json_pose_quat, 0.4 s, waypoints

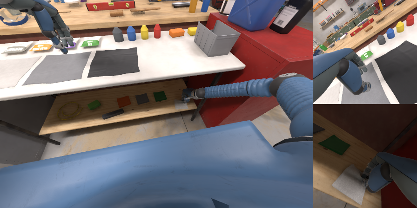R 684 -435 293, -2 0 -100, 100 -5 -2, 0, tips 27 69 194, 37 93 199, 7 90 197, -22 89 194. L 718 332 916, 0 0 -100, -100 0 0, 48, tips 27 -38 198, 37 -111 199, 7 -112 199, -22 -113 194. Camera 90 -16 1171, 57 -11 -81, -19 -98 0
{"right": {"position": [0.684, -0.435, 0.293], "rotation": [0.005, -0.724, -0.690, 0.005], "gripper": 0.000, "thumb": [0.027, 0.069, 0.194], "index": [0.037, 0.093, 0.199], "middle": [0.007, 0.090, 0.197], "ring": [-0.022, 0.089, 0.194]}, "left": {"position": [0.718, 0.332, 0.916], "rotation": [0.000, 0.706, -0.708, 0.000], "gripper": 0.048, "thumb": [0.027, -0.038, 0.198], "index": [0.037, -0.111, 0.199], "middle": [0.007, -0.112, 0.199], "ring": [-0.022, -0.113, 0.194]}}

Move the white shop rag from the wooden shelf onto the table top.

{"right": {"position": [0.684, -0.435, 0.305], "thumb": [0.029, 0.079, 0.190], "index": [0.036, 0.081, 0.195], "middle": [0.007, 0.088, 0.197], "ring": [-0.022, 0.090, 0.194]}, "left": {"position": [0.719, 0.332, 0.916], "rotation": [0.000, 0.707, -0.707, -0.001], "thumb": [0.027, -0.037, 0.198], "index": [0.037, -0.112, 0.199], "middle": [0.007, -0.112, 0.200]}}
